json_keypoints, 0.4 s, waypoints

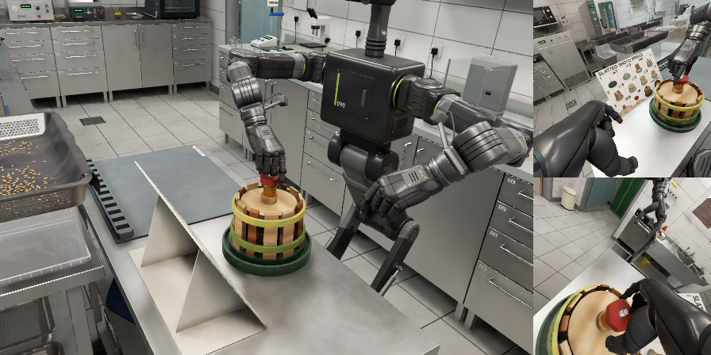R 501 125 229, 0 0 -100, 10 100 0, 48, tips 15 4 124, 15 90 126, 7 44 74, -10 40 66, -21 39 59. L 481 461 292, -18 -39 -90, -91 42 0, 43, tips 15 -7 124, 15 -87 125, 6 -44 74, -10 -40 66, -22 -39 60. Base. Camera 1166 912 741, -57 -69 -45, -78 62 5
{"right": {"points": [501.0, 125.2, 348.7, 497.3, 91.7, 228.7, 503.9, 158.9, 228.7], "thumb": [15.1, 4.5, 124.3], "index": [15.2, 90.3, 125.6], "middle": [6.6, 43.9, 74.0], "ring": [-9.7, 40.3, 65.7], "little": [-21.3, 38.8, 59.4]}, "left": {"points": [502.0, 507.9, 400.7, 452.1, 474.8, 292.1, 509.4, 448.2, 292.2], "thumb": [14.8, -6.9, 124.0], "index": [15.2, -86.6, 125.4], "middle": [6.3, -43.6, 74.0], "ring": [-9.8, -39.6, 65.9], "little": [-21.5, -39.4, 59.8]}, "base": [0.0, 0.0, 0.000]}

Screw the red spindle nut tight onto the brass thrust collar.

{"right": {"points": [501.1, 124.8, 349.3, 493.8, 97.3, 229.2, 508.4, 153.2, 229.4], "thumb": [15.1, 11.5, 124.3], "index": [15.2, 83.5, 125.6], "middle": [6.6, 43.9, 74.1], "ring": [-9.8, 40.0, 66.2], "little": [-21.1, 38.9, 59.5]}, "left": {"points": [501.3, 508.0, 400.9, 451.6, 474.9, 292.2, 508.6, 448.5, 292.3], "thumb": [14.8, -7.0, 124.0], "middle": [6.3, -43.8, 73.6], "ring": [-9.8, -39.9, 65.3], "little": [-21.4, -39.4, 59.8]}, "base": [0.2, 0.0, 0.000]}
